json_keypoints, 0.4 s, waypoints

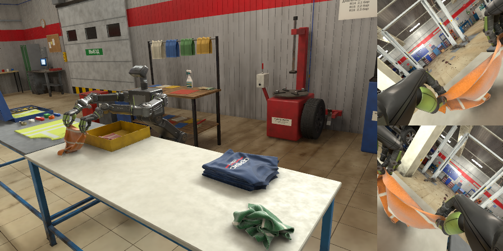R 706 -142 173, 44 9 -90, 87 19 45, 0, tips 13 43 123, 22 56 126, 4 57 126, -13 50 122, -27 52 110. L 726 73 169, 42 -12 -90, -86 25 -44, 1, tips 15 -34 124, 21 -49 125, 9 -51 127, -12 -47 122, -27 -49 109. Base. Camera 1745 1848 729, -75 -60 -29, -61 79 -6
{"right": {"points": [654.2, -152.9, 280.9, 697.8, -143.8, 169.0, 715.2, -139.9, 178.0], "thumb": [12.6, 43.4, 122.7], "index": [22.1, 55.7, 125.6], "middle": [3.9, 56.6, 126.0], "ring": [-12.8, 49.7, 122.0], "little": [-27.3, 51.6, 109.6]}, "left": {"points": [675.3, 87.5, 276.9, 716.8, 76.1, 164.4, 735.2, 70.8, 173.7], "thumb": [14.7, -33.8, 124.0], "index": [21.5, -49.1, 125.3], "middle": [8.9, -51.4, 127.2], "ring": [-12.3, -47.1, 121.8], "little": [-27.2, -49.1, 108.9]}, "base": [0.0, 0.0, 0.000]}

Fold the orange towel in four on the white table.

{"right": {"points": [645.3, -148.2, 326.5, 698.0, -142.8, 218.4, 715.0, -140.9, 228.6], "thumb": [16.3, 55.4, 118.2], "index": [20.2, 46.8, 122.4], "middle": [4.7, 50.8, 123.7], "ring": [-12.8, 50.2, 122.0], "little": [-27.2, 52.0, 109.6]}, "left": {"points": [666.9, 84.6, 322.9, 717.5, 75.1, 214.0, 734.5, 71.8, 224.1], "thumb": [19.2, -69.4, 106.3], "index": [18.3, -27.7, 114.7], "middle": [4.5, -38.4, 119.1], "ring": [-12.3, -47.6, 121.7], "little": [-27.2, -49.0, 108.9]}, "base": [-0.1, 0.1, 0.000]}
